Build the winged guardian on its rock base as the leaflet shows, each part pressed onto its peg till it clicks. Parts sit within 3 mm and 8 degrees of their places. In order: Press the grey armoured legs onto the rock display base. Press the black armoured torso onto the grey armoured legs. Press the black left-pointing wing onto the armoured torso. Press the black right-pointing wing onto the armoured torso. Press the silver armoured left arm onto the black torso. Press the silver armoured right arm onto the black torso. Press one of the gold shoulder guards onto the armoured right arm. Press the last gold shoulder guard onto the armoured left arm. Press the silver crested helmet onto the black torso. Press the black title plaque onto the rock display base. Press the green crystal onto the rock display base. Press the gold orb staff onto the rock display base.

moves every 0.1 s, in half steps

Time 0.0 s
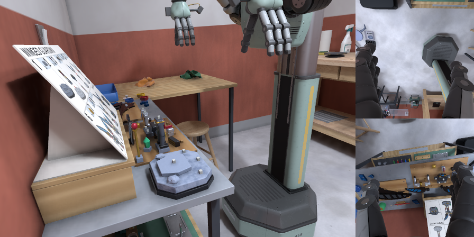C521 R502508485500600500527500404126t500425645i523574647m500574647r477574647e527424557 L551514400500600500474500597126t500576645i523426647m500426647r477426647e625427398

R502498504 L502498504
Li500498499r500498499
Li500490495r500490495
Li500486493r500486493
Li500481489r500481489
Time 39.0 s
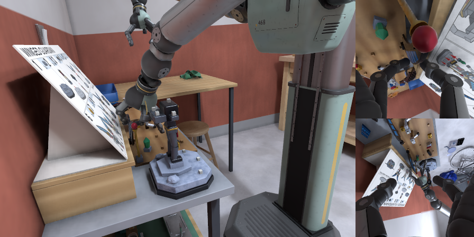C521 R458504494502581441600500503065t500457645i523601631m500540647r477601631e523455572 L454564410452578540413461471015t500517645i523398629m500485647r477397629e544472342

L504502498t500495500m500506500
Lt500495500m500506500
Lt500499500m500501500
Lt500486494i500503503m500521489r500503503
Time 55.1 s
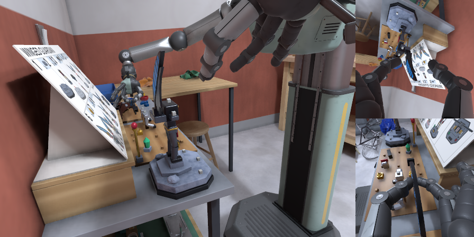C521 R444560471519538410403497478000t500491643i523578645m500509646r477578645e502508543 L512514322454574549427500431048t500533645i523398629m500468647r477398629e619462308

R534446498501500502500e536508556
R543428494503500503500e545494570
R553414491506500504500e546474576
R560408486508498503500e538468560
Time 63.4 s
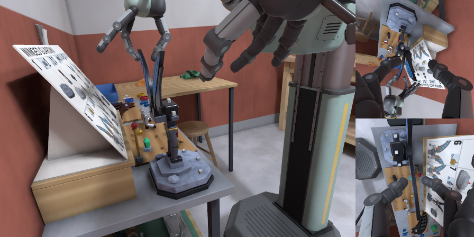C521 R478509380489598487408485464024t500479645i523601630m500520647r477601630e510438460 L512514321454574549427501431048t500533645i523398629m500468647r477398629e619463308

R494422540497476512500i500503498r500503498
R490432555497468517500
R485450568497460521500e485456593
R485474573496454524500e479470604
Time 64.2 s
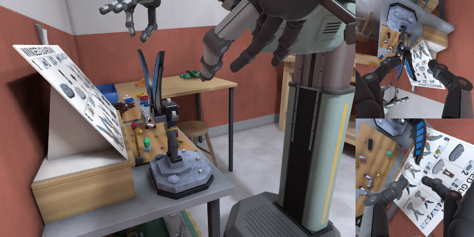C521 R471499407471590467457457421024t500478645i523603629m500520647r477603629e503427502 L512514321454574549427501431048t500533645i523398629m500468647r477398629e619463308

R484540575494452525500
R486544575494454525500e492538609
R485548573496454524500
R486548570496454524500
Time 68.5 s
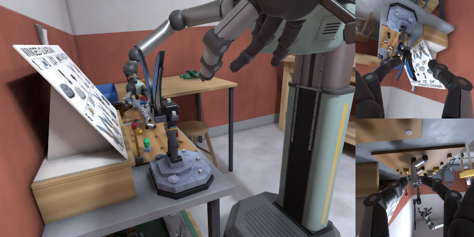C521 R449573483526562426594500533024t500478645i523603629m500520647r477603629e500484552 L512514322454574549427500431048t500533645i523398629m500468647r477398629e619464308

R512524468
R509518476
R508512483
R507508490
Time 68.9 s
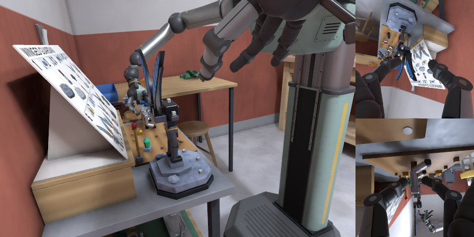C521 R451578478526562426594500533024t500478645i523603629m500520647r477603629e500487550 L512514322454574549427501431048t500533645i523398629m500468647r477398629e619464308

hold
R502500499
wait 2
Rt500501500m500498500
R502500499t500504500m500495500
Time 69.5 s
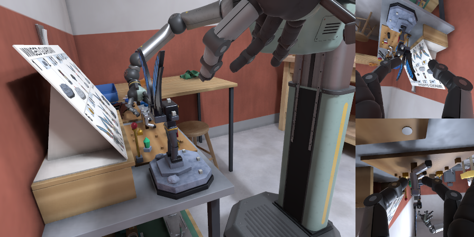C521 R451578477526562425594501533024t500479645i523603629m500520647r477603629e500487550 L512514322454574549427500431048t500533645i523398629m500468647r477398629e619464308

R503502497500498500500
Rt500504500m500495500
Rt500504500m500495500
Rt500504500m500495500
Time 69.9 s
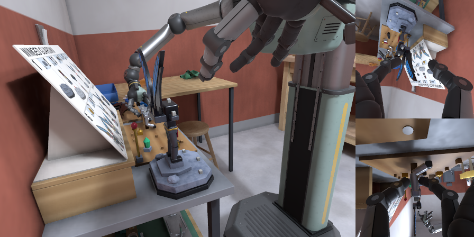C521 R451579476526562426594500534013t500483645i523603629m500514647r477603629e499487549 L512514321454574549427501431048t500533645i523398629m500468647r477398629e619464308

Rt500504500m500495500
Rt500501500m500498499
Rt500507497i500498501m500487494r500498501
Rt500515493i500495504m500476487r500495504
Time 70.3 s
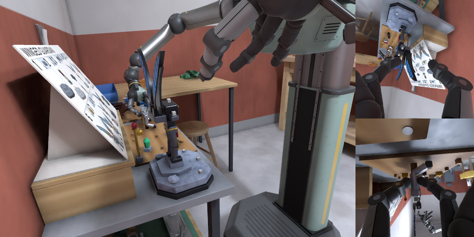C521 R451579476526562426594500534008t500485645i523601631m500511646r477601631e499487549 L512514322454574549427500431048t500533645i523398629m500468647r477398629e619464308

R502498499t500520490i500494505m500470483r500494505
R502494499i500494505m500472484r500494505
R502490499i500494505m500472484r500494505
R502488499i500493505r500493505
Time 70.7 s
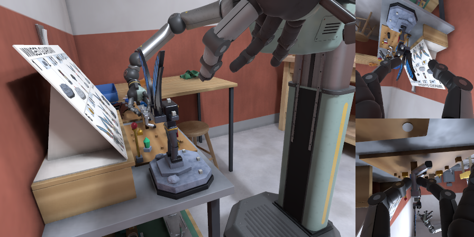C521 R451578476526562426594500534006t500486644i523594636m500510646r477594636e499487550 L512514322454574549427500431048t500533645i523398629m500468647r477398629e619464308

R502488499i500493504r500493504
R502488499i500493504r500493504
R502490499i500493504r500493504
R502494499i500493504r500493504
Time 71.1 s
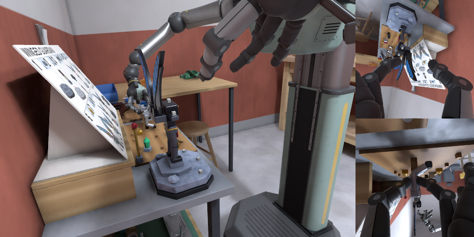C521 R451576476526562426594501534006t500486644i523585641m500510646r477585641e499486550 L512514322454574549427500431048t500533645i523398629m500468647r477398629e619464308

R503496501i500493504r500493504
hold
hold
R502494504
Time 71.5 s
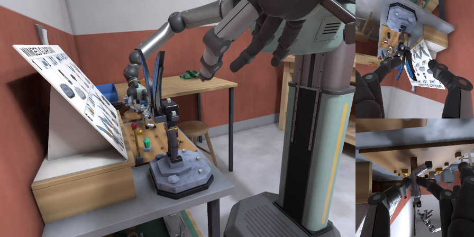C521 R451575476526562426594500534006t500486644i523580645m500510646r477580645e500485550 L512514322454574549427501431048t500533645i523398629m500468647r477398629e619464308

R503490507
R512488517
R522486529
R533482538
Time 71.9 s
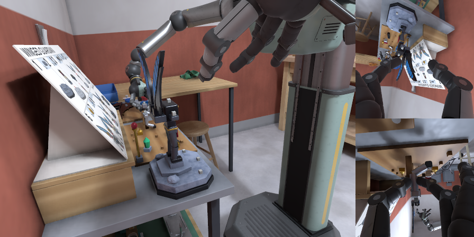C521 R454573480526562426594501534006t500486644i523579645m500510646r477579645e502484554 L512514321454574549427501431048t500533645i523398629m500468647r477398629e619464308

R543478537499500498500
R547472521
R546468499
R541464470
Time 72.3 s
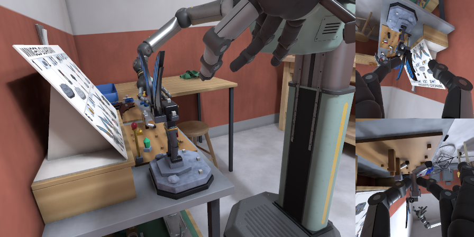C521 R464567483526561426594500533006t500486644i523579645m500510646r477579645e509480563 L512514322454574549427500431048t500533645i523398629m500468647r477398629e619464308

R537464446
R533462423
R528462412503500501500e485490487
R523464406e479488472
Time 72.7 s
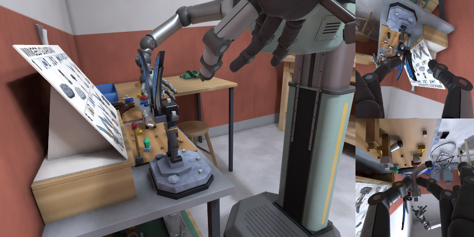C521 R470559466526563427594500534006t500486644i523579645m500510646r477579645e509478564 L512514322454574549427500431048t500533645i523398629m500468647r477398629e618463308

R521464401e471490465
R518468400
R514468401500502500500
R514472401
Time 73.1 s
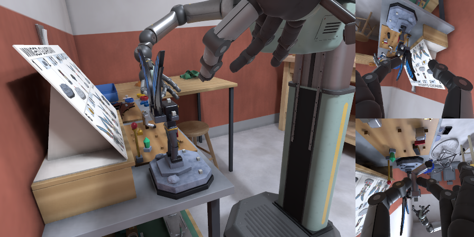C521 R474553444526563427594500533006t500486644i523579645m500510646r477579645e503477556 L512514321454574549427501431048t500533645i523398629m500468647r477398629e619463308

R514470401
R516472400e462490436
R515472399e460490432
R514472399501500502500
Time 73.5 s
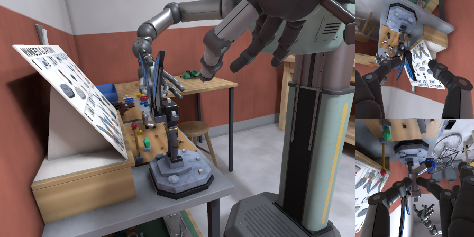C521 R478547422526563427594500533006t500486644i523579645m500510646r477579645e495475542 L512514321454574549427501431048t500533645i523398629m500468647r477398629e619464308

R514474401
R516476405500502500500
R517476411500502500500
R516480420
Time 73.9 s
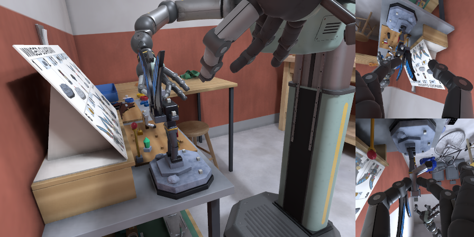C521 R481542401525564427595500533006t500486644i523579645m500510646r477579645e489475527 L512514321454574549427501431048t500533645i523398629m500468647r477398629e619463308

R515486432
R512494449
R509498463501500502500e493496459
R505504478e494498472
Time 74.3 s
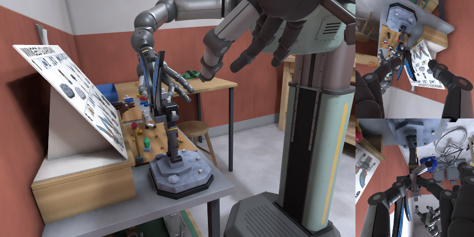C521 R484541390525564428595500533006t500486644i523579645m500510646r477579645e487475516 L512514321454574549427501431048t500533645i523398629m500468647r477398629e619464308

R504506489e498502481
R502504499
hold
R502500504
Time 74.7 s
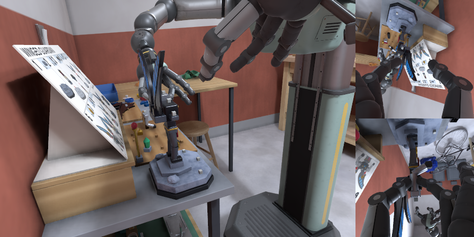C521 R484542389525564428595500533006t500486644i523579645m500510646r477579645e487475514 L512514321454574549427500431048t500533645i523398629m500468647r477398629e619463308

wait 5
R502498504
hold
R502498504
hold
R501498502
R499500498497500499500
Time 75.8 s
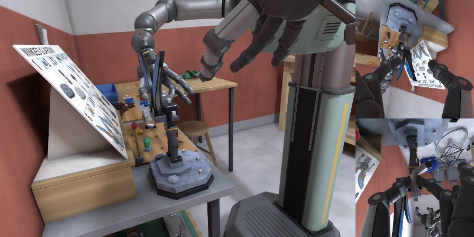C521 R484542390525564428595500533006t500486644i523579645m500510646r477579645e487475514 L512514321454574549427501431048t500533645i523398629m500468647r477398629e619463308

R498502496495500498500
R499504498
R501504502
R503504503
